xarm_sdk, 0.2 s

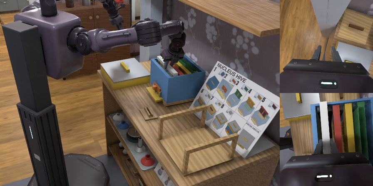R 475 -408 202, 24 36 -90, 82 -57 -1, 23. L 688 91 236, 38 -14 -92, -34 -94 0, 34. Base. Camera -763 -1086 900, 69 49 -53, 58 -82 1
right.set_servo_cartesian([474.9, -407.9, 202.2, -179.5, -25.4, 55.1])
right.set_gripper_position(179)
left.set_servo_cartesian([687.8, 90.7, 236.2, 180.0, -23.6, -19.8])
left.set_gripper_position(261)
base.move(0.0, 0.0, 0.0)

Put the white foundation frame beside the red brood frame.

right.set_servo_cartesian([474.6, -408.4, 191.2, -179.5, -25.5, 55.1])
right.set_gripper_position(3)
left.set_servo_cartesian([687.9, 90.6, 236.1, 180.0, -23.7, -19.9])
